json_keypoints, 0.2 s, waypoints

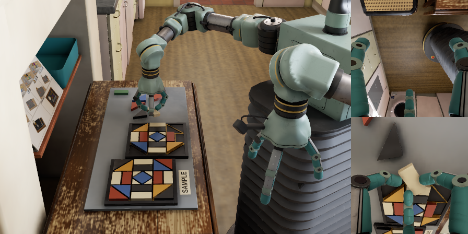R 385 -442 808, 0 -1 -100, -57 82 -1, 29, tips 0 -23 132, 23 13 133, -17 7 132. L 466 275 1052, 0 0 -100, 0 -100 0, 142, tips 0 82 147, 71 -41 147, -71 -41 147. Base. Camera 1002 745 1600, -44 -73 -52, -86 51 1
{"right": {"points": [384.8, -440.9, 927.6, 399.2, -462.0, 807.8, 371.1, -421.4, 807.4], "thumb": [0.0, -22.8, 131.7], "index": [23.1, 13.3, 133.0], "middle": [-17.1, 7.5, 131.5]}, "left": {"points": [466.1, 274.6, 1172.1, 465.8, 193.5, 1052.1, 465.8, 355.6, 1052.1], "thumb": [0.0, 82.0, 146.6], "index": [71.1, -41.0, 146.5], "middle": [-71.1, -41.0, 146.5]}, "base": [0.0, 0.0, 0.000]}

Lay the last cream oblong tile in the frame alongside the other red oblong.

{"right": {"points": [375.4, -372.1, 927.2, 380.8, -388.7, 807.3, 369.7, -356.2, 807.2], "thumb": [0.0, -21.6, 131.6], "index": [17.4, 10.4, 130.4], "middle": [-13.7, 7.3, 130.1]}, "left": {"points": [465.9, 274.9, 1172.4, 465.8, 193.8, 1052.4, 465.7, 355.9, 1052.3]}}
